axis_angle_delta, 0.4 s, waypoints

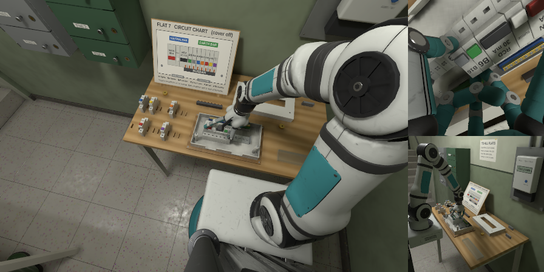R 405 168 74, 3 12 -99, 100 0 4, 29, tips 0 -49 143, 111 -36 130, 6 7 147, -6 7 147, 20 7 93. Base. Camera 2 202 760, 43 10 -90, 23 -97 0

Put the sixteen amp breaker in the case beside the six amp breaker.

position: -0.1 0.0 0.0; rotation: 0.09 0.99 0.09 0.2; gripper: 5.2; thumb: 0.0 -1.6 0.2; index: 0.0 0.0 0.0; middle: 0.5 0.8 -0.1; ring: -0.7 1.1 0.0; little: 0.0 0.0 0.0
base: 0.0 0.0 0.0
